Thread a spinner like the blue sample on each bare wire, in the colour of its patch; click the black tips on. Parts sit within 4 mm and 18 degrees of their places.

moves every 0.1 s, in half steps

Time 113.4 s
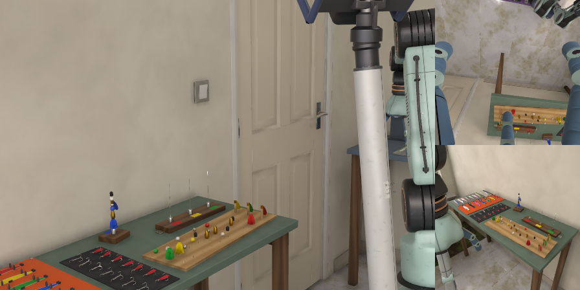C513 R631592636501600500413501451142t500418647i571541647m429541647e609510553

hold
B503500502
B512499508
B523498516
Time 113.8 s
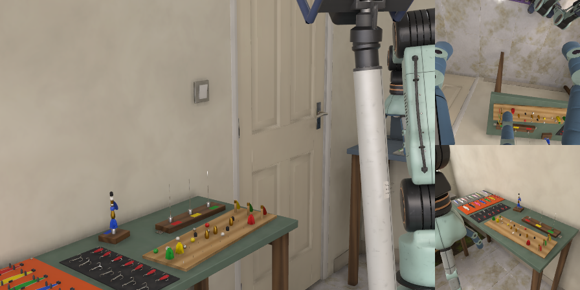C513 R628591639501600501413501450142t500418647i571541647m429541647e608510555

B535497524
B545496530
B553496536
B559496540
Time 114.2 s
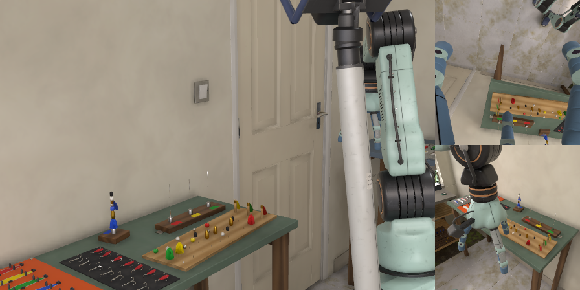C513 R609592659501600501419501442142t500418647i571541647m429541647e598510571

B564496543
B565495544
B565496545
B562496543
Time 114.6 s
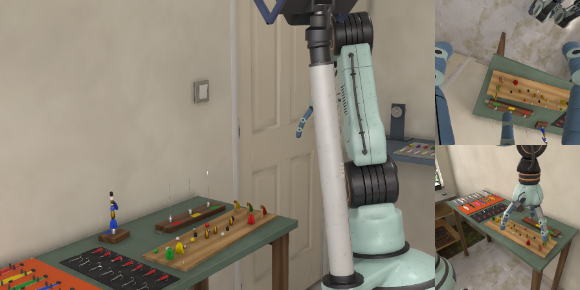C513 R580592684501600501427501432142t500418647i571541647m429541647e581510595

B559496541
B552496536
B544497530
B534497523
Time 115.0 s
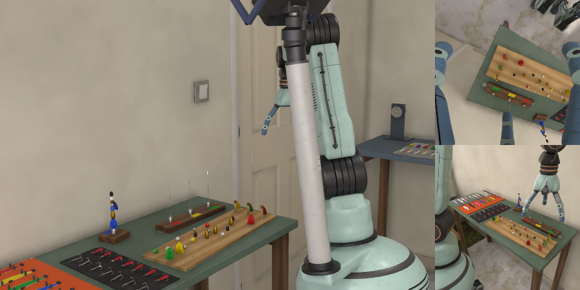C513 R555592699501600500434501424142t500418647i571541647m429541647e564510612

B524498517
B511499508
hold
hold
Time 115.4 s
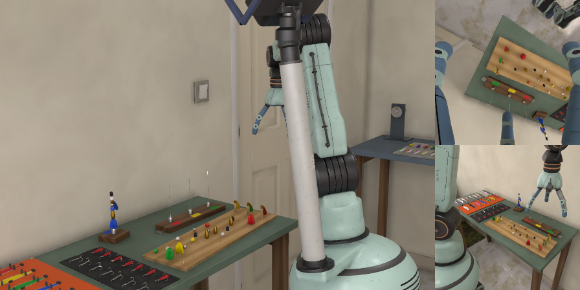C513 R549592702501600501436501423142t500418647i571541647m429541647e559510617

hold
hold
hold
hold
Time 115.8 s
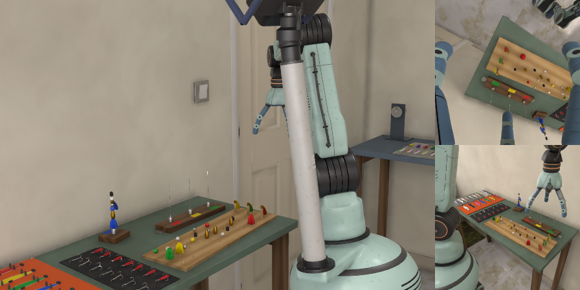C513 R550592702501600501436501423142t500418647i571541647m429541647e559510616

hold
hold
Rt500501500i499500500m501500500
R498500500t500512500i490494500m510494500
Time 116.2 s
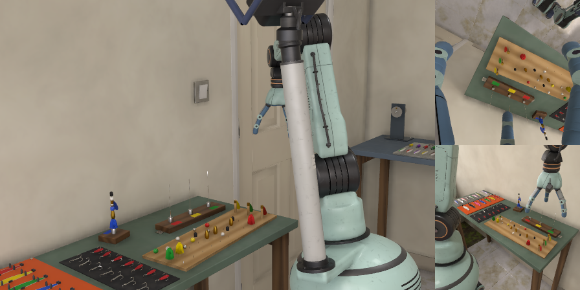C513 R550592702501600501436501423142t500419647i570540647m430540647e559510616

R496500498498500502500
R490500494t500510499i491495499m509495499
R484500492t500507499i491495499m509495499
R480500489t500506500i490494500m510494500
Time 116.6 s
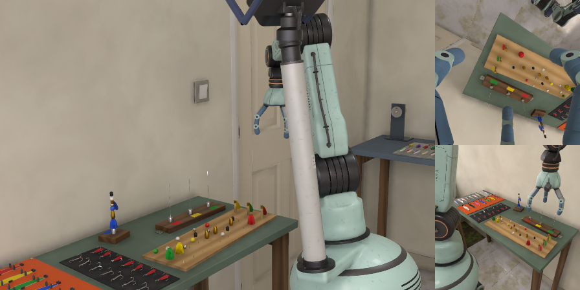C513 R547592701500600500436500423114t500434646i556532646m444532646e559510616

R476500487t500505500i490494500m510494500
R476500489t500506500i489494500m511494500
R478500489t500507500i490494500m510494500
R478504489t500508500i490494500m510494500
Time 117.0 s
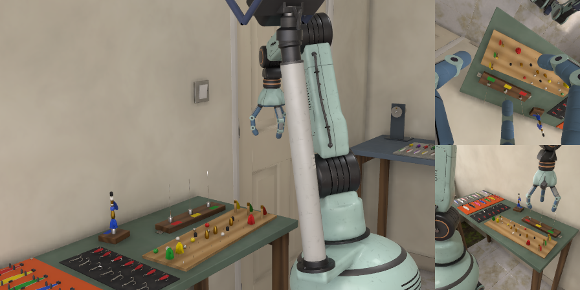C513 R542592698500600500436500423089t500442646i543525647m457525647e558510614

R476510489t500509500i490494500m510494500
R476532489t500509500i490494500m510494500
R476558489t500509500i490494500m510494500
R476582489500500500500t500512500i490494500m511494500
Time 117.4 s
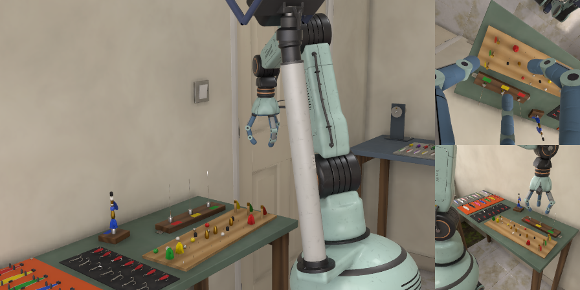C513 R536601696500600500436500423063t500453647i531518647m469518647e558510615

R478594489t500512500i489494500m511494500
R478600489t500512500i491495500m509495500
R478600489t500512500i495497500m505497500
R478600487t500512500i497498500m503498500
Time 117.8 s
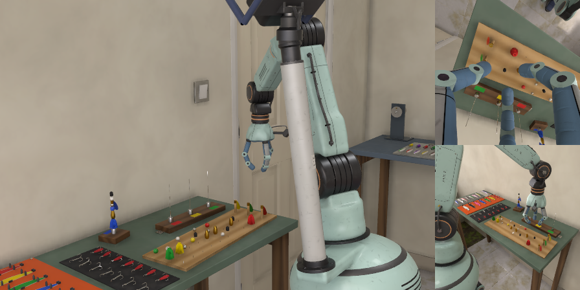C513 R531623693500600500436500423038t500469647i522513647m478512647e554513622

R476600487t500502499i495497498m505497498
R476602489t500508497i486492494m513492494
R478600489t500503499i497498499m503498499
R480592489t500509498i493496497m507496497
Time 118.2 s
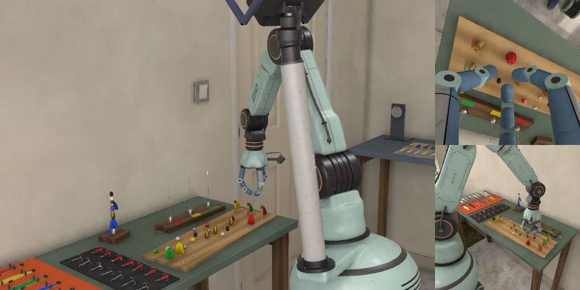C513 R526645690500600500436500423021t500477645i514508644m486508644e548518633

R482582490t500500502i507504503m493504503
R488554494t500500501i501501501m499501501
R494528496t500497502i507504503m493504503
R498510498t500499501
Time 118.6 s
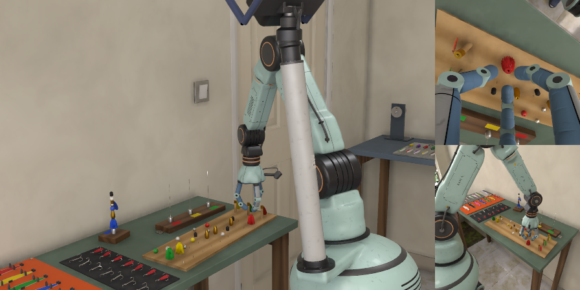C513 R524655689500600500436500423026t500477646i518510646m482510646e544523640

hold
R500500500
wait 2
R498506500
R498514498
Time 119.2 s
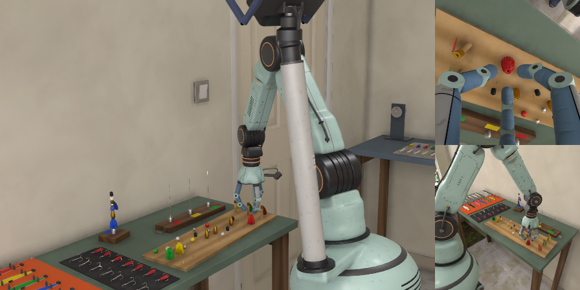C513 R523656689499600500436500423030t500477647i520511647m480511647e543524640

R498524498500500498500
R498528500
R498526500
R500524500
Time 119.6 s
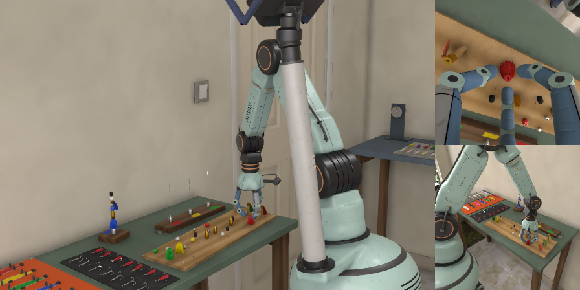C513 R523661689500600500436500423030t500477647i520512647m480511647e541526644

R500518500
R500510500t500505500i496498500m504498500
R500504500
R500502500t500506500i495497500m505498500
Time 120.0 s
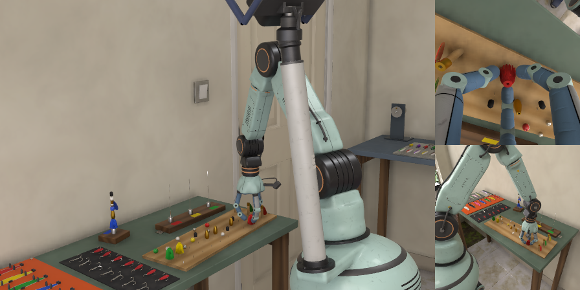C513 R523664689500600500436500423024t500480647i518510647m482510647e540528645

Rt500505500i495497500m505497500
Rt500505500i495497500m504497500
Rt500505500i495497500m505497500
Rt500502499i498499499m502499499
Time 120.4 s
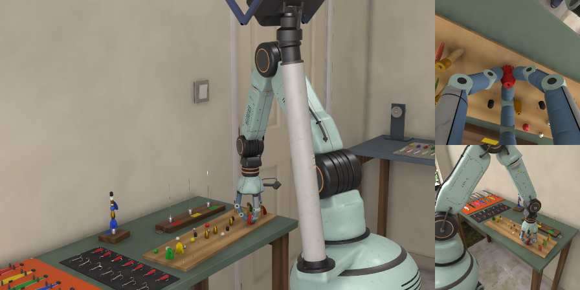C513 R523664689500600500436500423015t500485648i514508648m486508647e540528645

Rt500505497i494496496m506497496
R500494500t500507496i490494494m509495495
R498482500i491495495
R488456500t500505497i493496496m507496496
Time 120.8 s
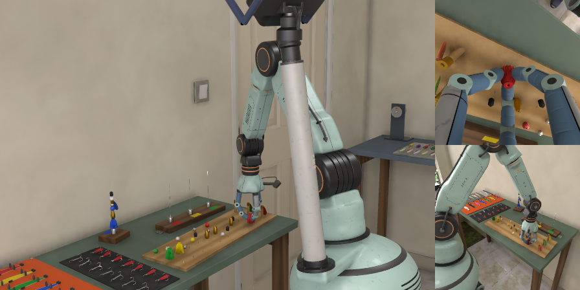C513 R523662689500600500436500423014t500486647i513507647m487508646e541527644

R472432501t500504498i494497497m506497497
R448418503
R428414506t500505498
R416416506t500506498i493496497m507496497
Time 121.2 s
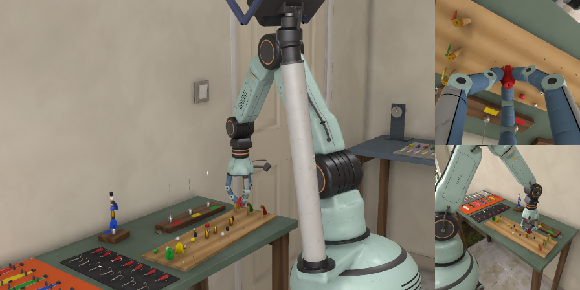C513 R513646690500600500436500423014t500485646i513508646m487508646e542521635

R412420506t500506497i492496496m508496496
R408426504t500507497i491495496m508495496
R404434505
R396452507
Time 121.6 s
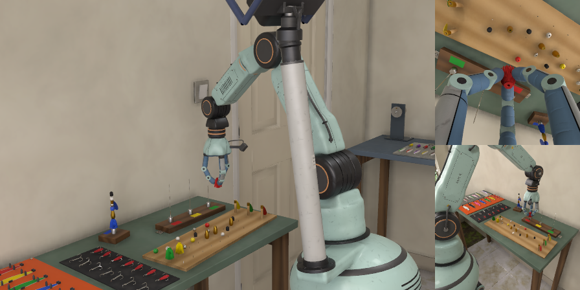C513 R493629691501600500436501423014t500486646i513508647m487508646e538521632

R388470509
R384486509
R384496507
R394500507
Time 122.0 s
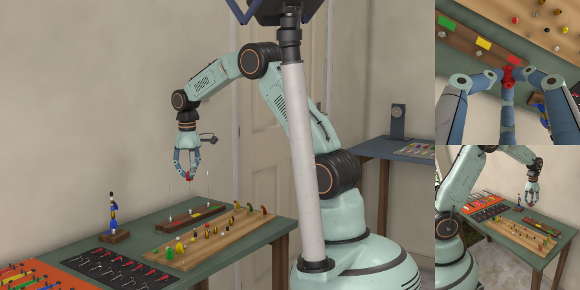C513 R468625693501600500436501423013t500486646i513508647m487508646e526530636

R408500504
R440500504
R470500503t500505498i493496497m507496497
R488500500t500504498i494497497m506497497
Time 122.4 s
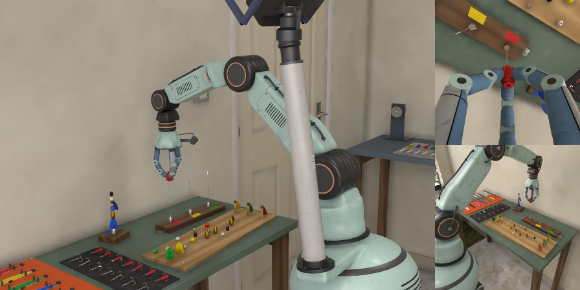C513 R454625693501600500436501423014t500486646i513508647m487508646e518538639

R496500500500500502500
R500502500
hold
hold
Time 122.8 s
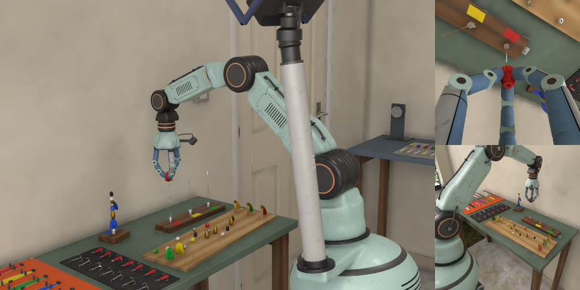C513 R454625693500600500436500423014t500485646i513508647m487508646e518538639

R500504502
R500508504
R500512504
R500512502
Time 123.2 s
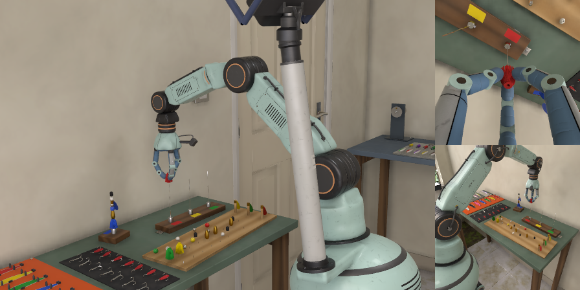C513 R454627694500600500436500423014t500485646i513508647m487508646e518538640

R500512500
R500510498
R500506500
R500502500
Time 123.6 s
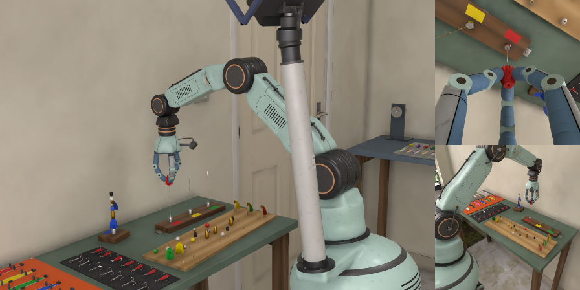C513 R454629694500600500436500423014t500485646i513508647m487508646e517539640

hold
hold
R500506500
R500516500
R500538500
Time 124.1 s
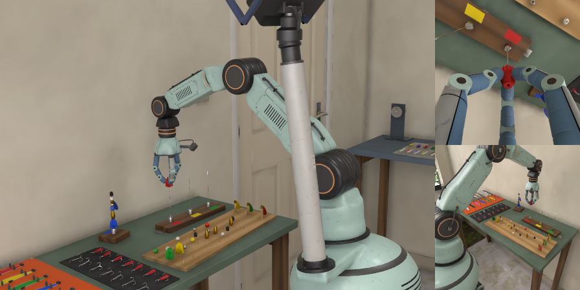C513 R454631694500600500436500423014t500485646i513508647m487508646e517539640

R500560500
R500574500
R500578500
R500576500
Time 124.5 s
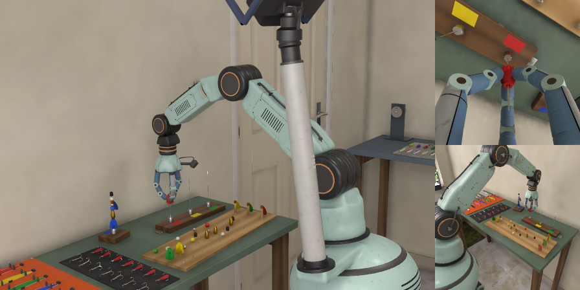C513 R454647694500600500436500423014t500485646i513508647m487508646e514544643

R500568500
R500546500
R500524500t500503499i495497498m505498498
R500510500t500501499i498499499m502499499
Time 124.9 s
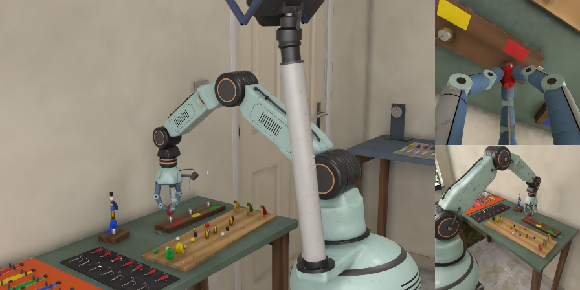C513 R454656694500600500436500423014t500485647i513508647m487508647e511549645

Rt500499500i501501500m499501500
Rt500497500i503502500m497502500
R500500500t500495500i504503500m496502500
Rt500493500i506504500m494503500
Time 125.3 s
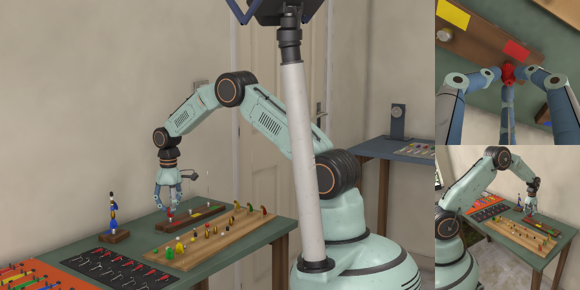C513 R454656694500600500436500423022t500481647i517510647m483510647e511549645

Ri505502500
Ri503501500m497502500
R500494500
R500482500
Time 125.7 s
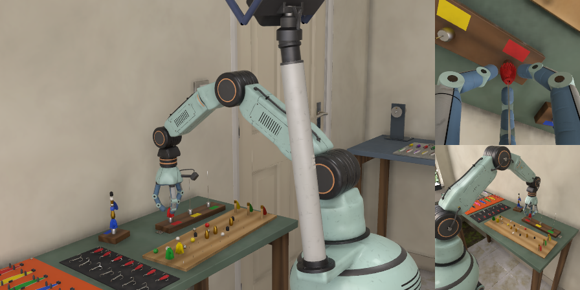C513 R454655694500600500436500423031t500477647i520512647m479512647e511549645

R500456500
R500426500
R500404500
R500396498
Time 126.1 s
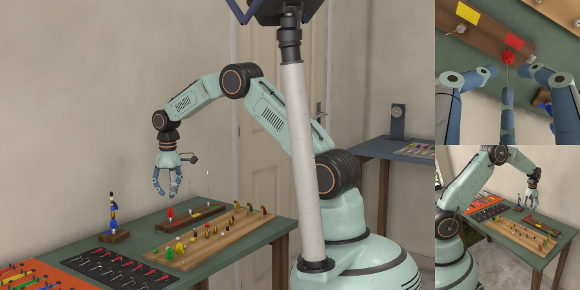C513 R454639694500600500436500423031t500477647i520512647m479512647e515543642

R502412490
R505438476
R511468444
R518490409
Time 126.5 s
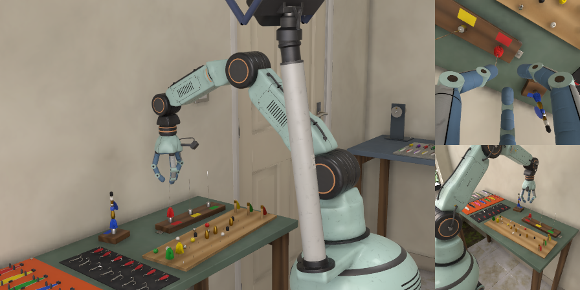C513 R455627685500600500436500423031t500477647i520512647m479512647e519535636

R521506387
R523518381
R523540385
R521558393
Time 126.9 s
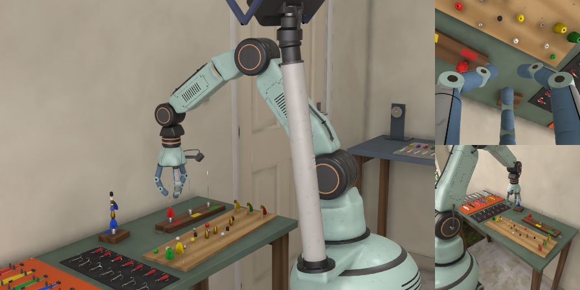C513 R460634660499600501436500423031t500477647i520512647m479512647e525525624

R519570399
R519576403
R519578405
R518574409
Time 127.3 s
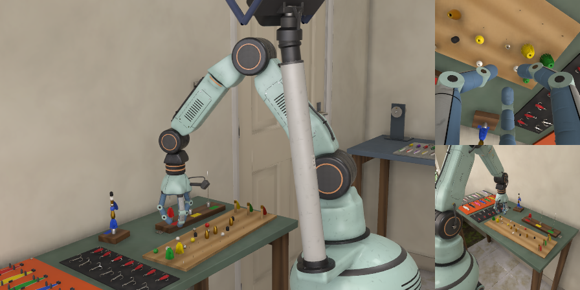C513 R464650639500600500436500423031t500477647i520512647m479512647e522524619

R512554432
R507530462
R504512484
hold
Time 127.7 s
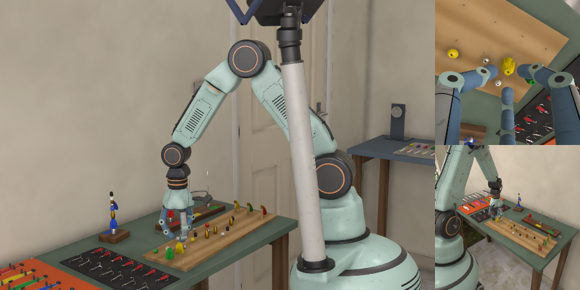C513 R465656631500600500436500423031t500477647i520512647m479512647e519526617

R500500500
hold
hold
R498504500
R498512500
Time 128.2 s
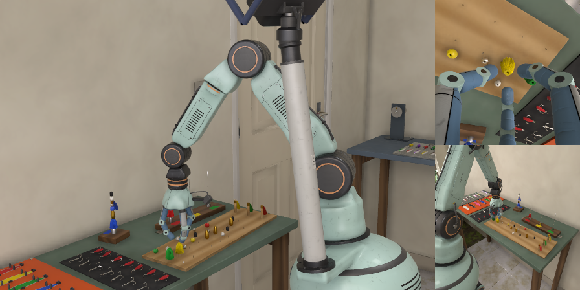C513 R465657631499600500436500423031t500477647i520512647m479512647e519526617

R498520500
R498524500
R500526500
R500524500
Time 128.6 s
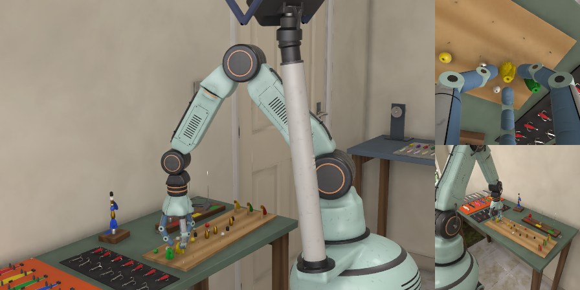C513 R465662631499600500436500423031t500477647i520512647m479512647e516529618

R500518500
R500510500t500504500i496498500m503498500
R500504500t500505500i495497500m504497500
R500504500t500505500i495497500m504497500
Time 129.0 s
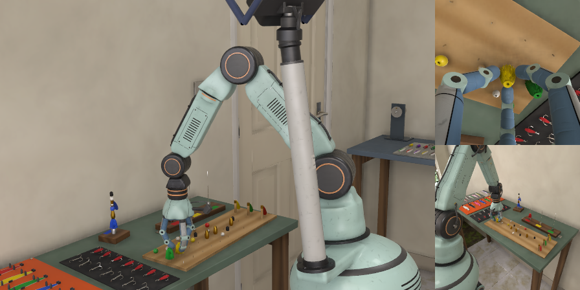C513 R465664631499600500436499423023t500481647i517510647m482510647e514530618

Rt500505500i495497500m505497500
Rt500505500i495497500m505498500
Rt500505500i495497500m505498500
Rt500501500i498499499m501500500
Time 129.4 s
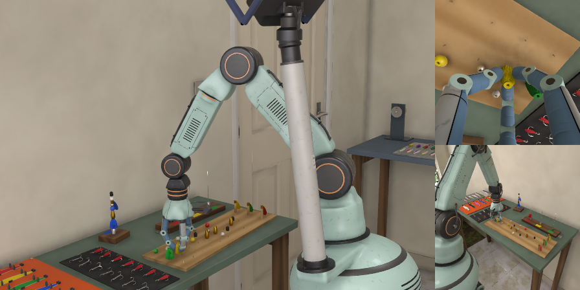C513 R465664631499600500436499423015t500485647i513508648m486508648e514530618

Rt500503498i494497496m505497497
R500494500t500507496i490494494m510494494
R500482502i491495495m509495495
R500452516
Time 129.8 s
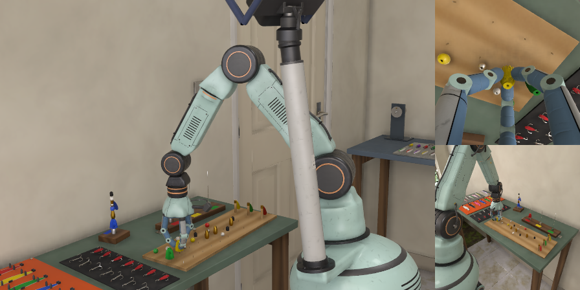C513 R465661632499600500436500423013t500486646i513507647m486508646e515529618

R501424534
R504410560
R506408582
R505412594
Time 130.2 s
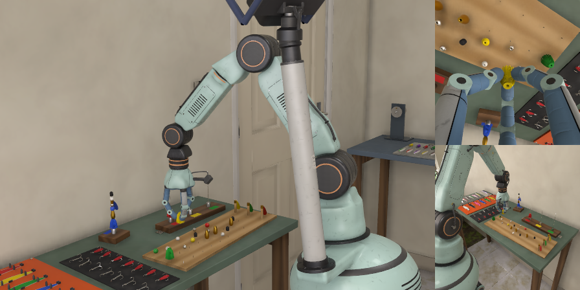C513 R466642646499600500436499423013t500486646i513507647m486508646e526522619

R505414598
R505426604
R505438612
R505462620
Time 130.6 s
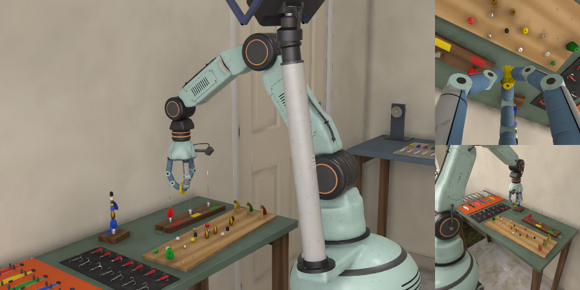C513 R467626670499600500436499423013t500486646i513507647m486508646e530522624

R505482628
R505496630
R508500632
R507502626
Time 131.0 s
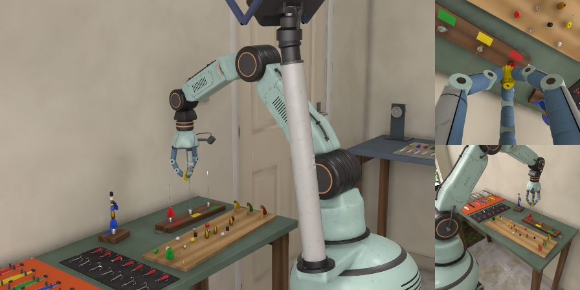C513 R469625698500600499436499423013t500486646i513507647m486508646e526530637

R505502612
R504502582
R501502544
R500500516
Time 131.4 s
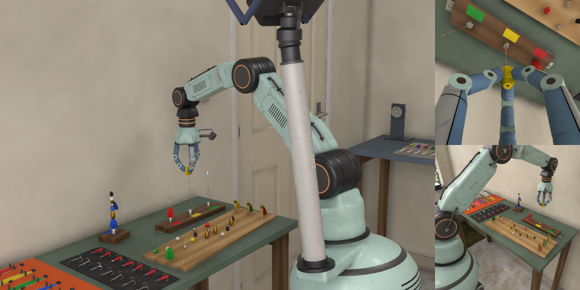C513 R470625713500600500436500423013t500486646i513507647m486508646e524539648

hold
Ri491497496m508494496
hold
hold
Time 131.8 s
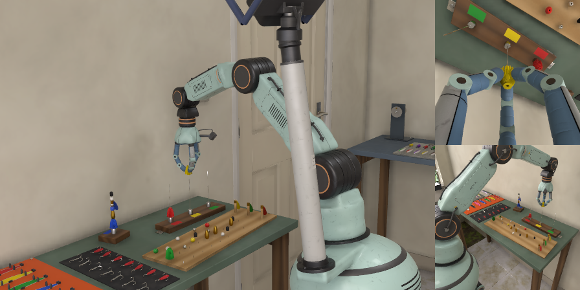C513 R470625713500600500436500423013t500486646i512507647m486507647e524540648

R500504500
R502508502t500505498i493497497m508496496
R502510502t500504499i494497498m506496497
R500512500t500504498
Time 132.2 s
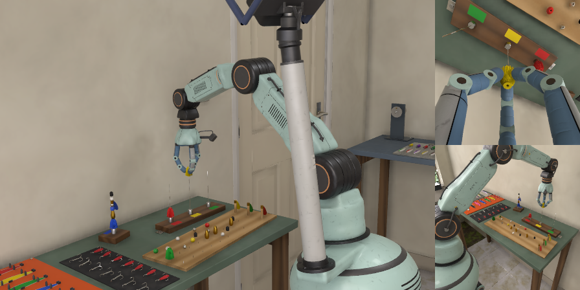C513 R470627713500600500436500423014t500485647i512507647m486507647e524540648

R500512498i494497497
R500510500
hold
R500502500
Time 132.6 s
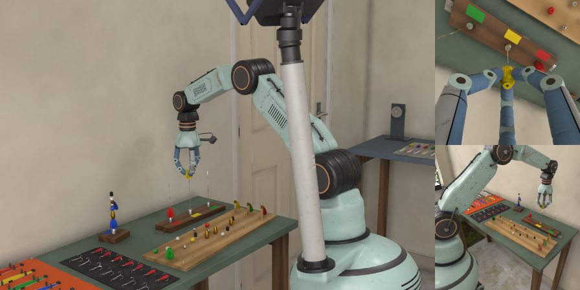C513 R470629713500600500436500423014t500485646i512507647m486507647e523541649

R500500500
hold
hold
R500504500i495497497m507497496
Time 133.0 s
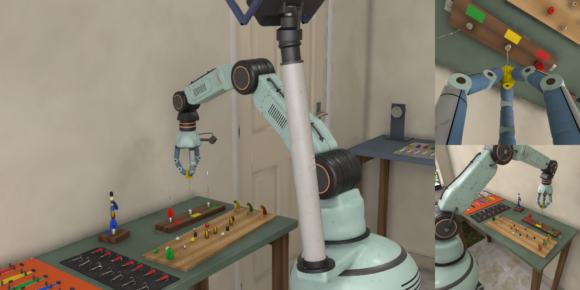C513 R470629713500600500436500423014t500485646i512507647m486507647e523540649

R500512500
R500534500
R500556500
R500572500
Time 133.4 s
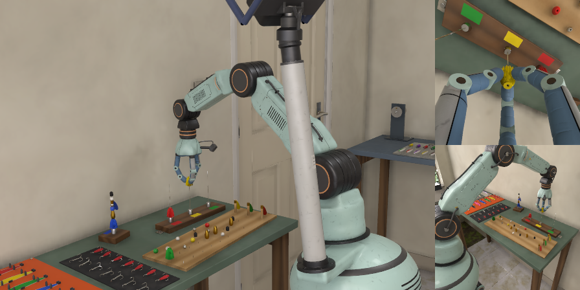C513 R470638713500600500436500423014t500485646i513507647m486508646e522543650

R500578500
R500576500
R500572500
R500550500
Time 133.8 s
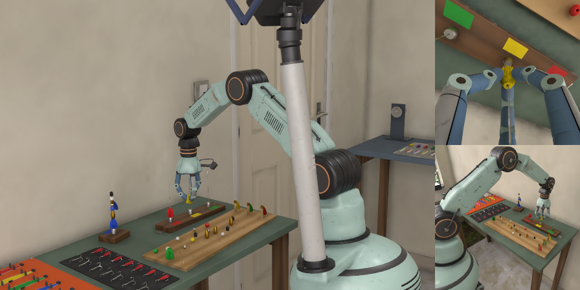C513 R470654713500600500436500423014t500485646i513507647m486508646e519549653

R500528500t500503499i495498498m505497498
R500512498t500501499i498499499m502499499
R500506500t500499500i501500500m499500500
Rt500497500i503501500m498501500
